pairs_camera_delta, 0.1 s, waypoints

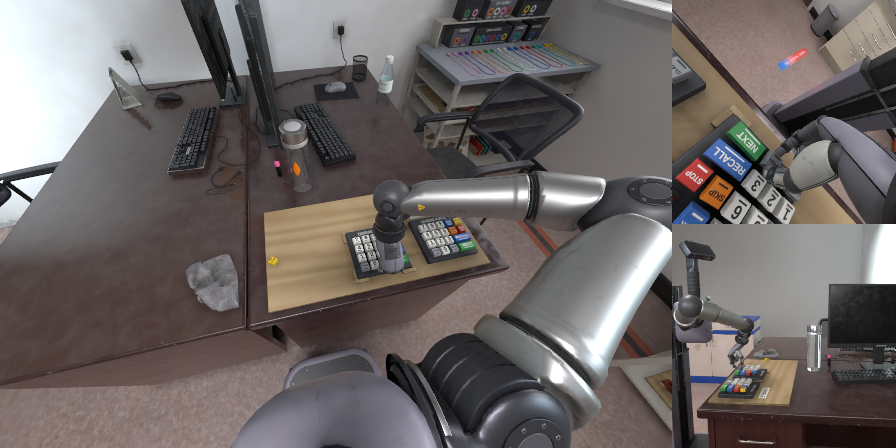R 126 97 560, -5 31 95, 19 94 -30, 8, tips 13 23 104, 13 51 105, 6 37 54, -8 35 49. Base. Camera 572, 0 -57 -82

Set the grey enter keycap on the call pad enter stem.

position x=+0 y=+3 z=+4 rotation rx=+0.3 ry=-0.1 rz=+0.1 grip=-8 thumb thumb_x=+1 thumb_y=+6 thumb_z=-2 index index_x=+1 index_y=-6 index_z=-2 middle middle_x=+0 middle_y=+0 middle_z=+1 ring ring_x=+0 ring_y=+0 ring_z=+1 | base forward=+0 left=-1 turn_left=+0.0
